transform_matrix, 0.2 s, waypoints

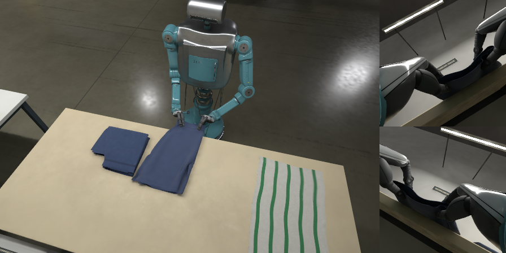R 506 -40 840, 87 45 -19, 19 5 98, 0, tips 15 38 126, 22 53 126, 4 53 126. L 504 74 841, 94 -29 -16, -16 2 -99, 0, tips 15 -36 126, 22 -50 126, 9 -52 126. Base. Camera 1319 223 1951, -58 -15 -80, -26 97 1
right matrix: -0.451 0.192 0.872 0.506 0.891 0.047 0.451 -0.040 0.045 0.980 -0.192 0.840; gripper: 0.000; thumb: 0.015 0.038 0.126; index: 0.022 0.053 0.126; middle: 0.004 0.053 0.126
left matrix: -0.291 -0.158 0.944 0.504 -0.956 0.019 -0.292 0.074 0.028 -0.987 -0.156 0.841; gripper: 0.000; thumb: 0.015 -0.036 0.126; index: 0.022 -0.050 0.126; middle: 0.009 -0.052 0.126
base: 0.000 0.000 0.000

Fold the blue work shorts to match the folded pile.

right matrix: -0.448 0.252 0.858 0.493 0.891 0.050 0.450 -0.037 0.070 0.967 -0.247 0.851; thumb: 0.019 0.074 0.108; index: 0.018 0.028 0.115; middle: 0.005 0.040 0.119
left matrix: -0.288 -0.227 0.930 0.491 -0.956 0.016 -0.292 0.078 0.051 -0.974 -0.222 0.850; thumb: 0.019 -0.074 0.108; index: 0.018 -0.027 0.114; middle: 0.005 -0.039 0.119
